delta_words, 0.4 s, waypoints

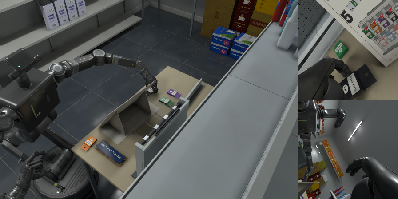R -450 929 526, 64 35 69, -19 -79 58, 63, tips 15 8 124, 24 86 125, 7 86 125, -10 40 66, -22 39 59. L 19 1263 1342, 11 99 11, -72 0 70, 63, tips 14 -7 124, 24 -85 125, 7 -85 125, -10 -40 66, -21 -39 59. Base. Camera 1279, 0 71 70, 100 0 0

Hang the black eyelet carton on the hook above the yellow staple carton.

R right 0 tipaway 0 open 1t500500500i500500500m500500500r500500500l501500499 L down 1 tipaway 0 close 14t501492500i500506500m500509500r500500500l500500500 B500500500
